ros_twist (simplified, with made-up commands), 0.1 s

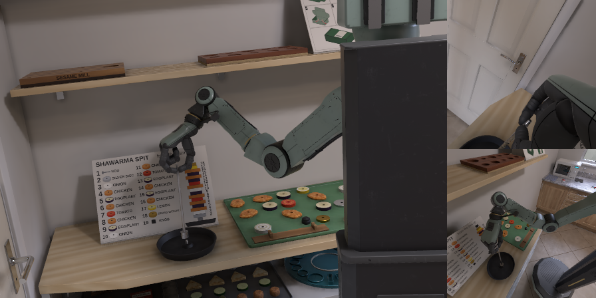R 361 575 1142, -20 1 -98, -45 89 10, 0, tips 22 45 129, 25 67 131, 8 54 76, -13 52 67. Base. Camera -1034 226 1617, 95 13 -28, 11 -99 -9

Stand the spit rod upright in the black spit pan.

twist: {linear: {x: 0.002, y: -0.001, z: -0.010}, angular: {x: 0.06, y: -0.11, z: 0.01}}
gripper: {position: 0.000}
thumb: {thumb_x: 0.000, thumb_y: 0.000, thumb_z: 0.000}
index: {index_x: 0.000, index_y: 0.000, index_z: 0.000}
middle: {middle_x: 0.000, middle_y: 0.000, middle_z: 0.000}
ring: {ring_x: 0.000, ring_y: 0.000, ring_z: 0.000}
cmd_vel: {linear: {x: 0.000, y: 0.000}, angular: {z: 0.00}}
